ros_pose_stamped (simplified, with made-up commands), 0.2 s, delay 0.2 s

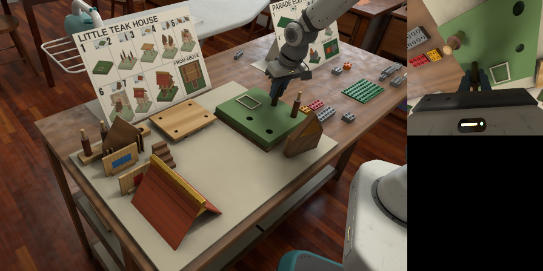R 446 -275 96, 13 -12 -98, 67 74 0, 19. Base. Camera 346 620 651, 27 -71 -66, -92 -40 5
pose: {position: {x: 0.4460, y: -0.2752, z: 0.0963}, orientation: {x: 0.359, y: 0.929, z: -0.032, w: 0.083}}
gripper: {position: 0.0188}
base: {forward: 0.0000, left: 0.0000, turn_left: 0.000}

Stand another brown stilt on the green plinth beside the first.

pose: {position: {x: 0.4463, y: -0.2755, z: 0.0814}, orientation: {x: 0.359, y: 0.929, z: -0.032, w: 0.083}}
gripper: {position: 0.0000}
